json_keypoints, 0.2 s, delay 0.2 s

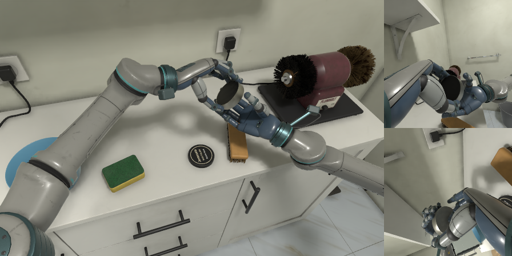R 557 89 212, 16 73 66, 78 32 -54, 63, tips 15 -10 122, 21 96 121, 5 40 110, -12 92 120, -28 102 98. L 549 108 226, -15 -75 -65, -61 59 -53, 62, tips 15 -9 123, 22 -86 123, 4 -86 123, -12 -80 119, -28 -82 106. Camera 114 260 610, 65 -11 -75, -12 -99 5
{"right": {"points": [537.4, 1.5, 132.4, 524.8, 75.9, 234.5, 589.2, 102.4, 189.4], "thumb": [15.0, -9.9, 122.0], "index": [21.3, 96.1, 121.3], "middle": [5.2, 40.0, 109.7], "ring": [-12.3, 91.9, 119.5], "little": [-28.4, 101.5, 98.4]}, "left": {"points": [567.0, 197.3, 303.9, 523.6, 131.8, 204.3, 573.9, 83.6, 248.0], "thumb": [15.1, -8.9, 123.0], "index": [21.5, -85.8, 122.9], "middle": [3.7, -86.4, 122.9], "ring": [-12.3, -79.6, 119.3], "little": [-27.7, -81.6, 106.4]}}

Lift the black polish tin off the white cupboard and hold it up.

{"right": {"points": [537.3, 1.5, 132.4, 531.8, 78.8, 229.6, 582.0, 99.6, 194.4], "thumb": [17.0, 5.1, 123.0], "index": [21.3, 84.1, 123.3], "middle": [4.9, 40.3, 109.7], "ring": [-12.8, 77.9, 119.5]}, "left": {"points": [566.8, 197.5, 303.8, 528.0, 127.7, 208.1, 569.2, 88.2, 243.9], "thumb": [16.0, -46.0, 113.0], "index": [20.4, -61.8, 121.1], "middle": [4.6, -71.5, 120.8], "ring": [-12.3, -75.9, 118.7], "little": [-27.8, -81.6, 106.8]}}
